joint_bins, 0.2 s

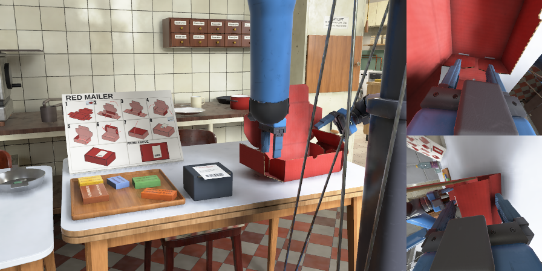R joints 24 17 64 54 -103 -26, 497 -212 864, 4 85 -53, 10 -53 -84, 94. L joints -28 7 93 0 -100 -55, 434 31 842, 1 0 -100, -99 -13 -1, 60. Torso joints 736. Base. Camera -668 563 1165, 94 -25 -22, -26 -97 0

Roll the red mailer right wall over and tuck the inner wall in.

130 137 96 144 127 117 255 128 128 128 128 128 128 168 128 128 128 128
